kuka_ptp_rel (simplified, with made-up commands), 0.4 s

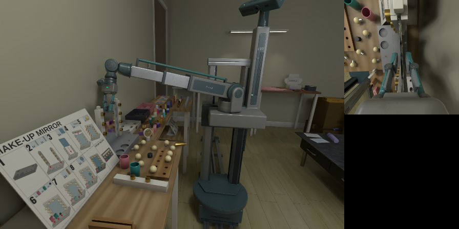R joints 66 102 139 161 18 -93 -64, 427 -681 232, 35 -1 -94, 0 -100 1, 18. Torso joints 573. Base. Camera 1306 -194 492, -94 -15 -29, -16 99 1

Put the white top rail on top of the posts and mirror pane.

PTP_REL {A1 0.29, A2 1.07, A3 0.3, A4 0.3, A5 -0.10, A6 -1.05, A7 -0.26}
GRIP(18.0)
